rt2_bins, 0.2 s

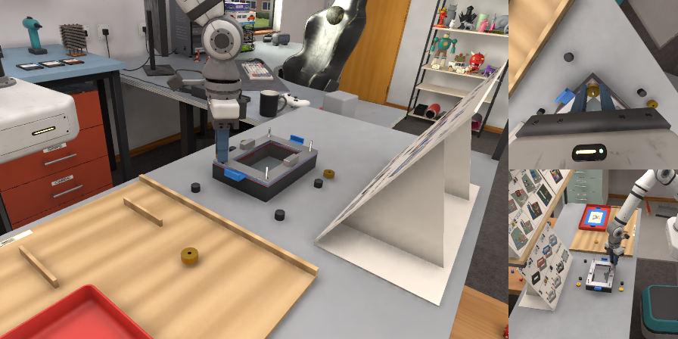R 505 283 59, 0 0 -100, -69 72 0, 22. Base. Camera 881 -238 369, -44 77 -47, 85 52 6

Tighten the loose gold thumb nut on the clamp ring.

0 128 128 128 128 128 127 169 128 128 128
